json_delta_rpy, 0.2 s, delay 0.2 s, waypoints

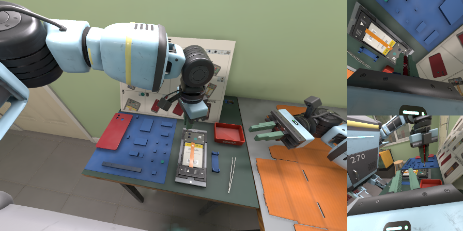R 477 -191 111, -32 95 0, 95 32 0, 20. L 510 7 74, 0 0 -100, 89 45 0, 10. Base. Head 9 49. Camera 223 12 437, 65 10 -75, 15 -99 0

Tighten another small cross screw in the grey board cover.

{"right": {"position": {"x": 0.4, "y": 0.2, "z": -0.3}, "rotation": {"roll": -0.5, "pitch": 0.4, "yaw": -0.1}}, "left": {"position": {"x": 0.8, "y": 0.4, "z": 0.5}, "rotation": {"roll": 0.1, "pitch": -0.1, "yaw": 55.7}, "grip": 0.00}, "base": {"forward": -0.1, "left": 0.0, "turn_left": 0.0}}
